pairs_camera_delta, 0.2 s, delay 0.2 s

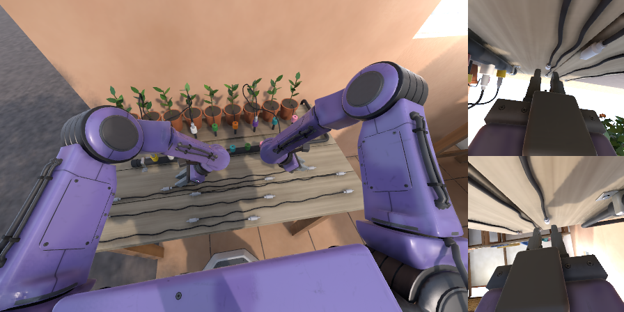R 291 39 717, 76 28 59, -14 -81 57, 22. L -218 99 676, -76 46 46, 14 81 -57, 22. Base. Camera 659, 0 -57 -82

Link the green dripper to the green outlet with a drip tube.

R: position x=+14 y=+0 z=+5 rotation rx=+0.0 ry=-0.1 rz=+0.0 | L: position x=-16 y=+5 z=+0 rotation rx=+0.0 ry=-0.5 rz=-0.8 | base forward=+0 left=+0 turn_left=+0.0
